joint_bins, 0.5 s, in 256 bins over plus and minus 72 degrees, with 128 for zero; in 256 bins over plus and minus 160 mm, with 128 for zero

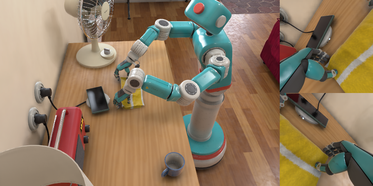R joints 114 -4 -94 57 -109 65 -108, 491 94 768, 0 20 -98, 100 -1 0, 30, tips 10 11 82, 14 51 83, 3 51 83, -8 51 80, -18 53 72. L joints 99 46 -61 65 72 -84 16, 490 249 770, -18 -7 -98, -98 1 18, 30, tips 10 -11 82, 14 -51 82, 3 -51 83, -8 -51 81, -18 -52 72. Torso joints 111. Camera 466 927 1507, -5 -70 -71, -100 6 0

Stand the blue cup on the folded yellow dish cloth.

138 138 133 144 134 138 128 151 128 124 128 128 132 128 128 132 128 128 132 128 128 130 128 137 131 130 128 126 118 131 146 128 131 128 128 125 128 128 125 128 128 124 128 128 125 128 128
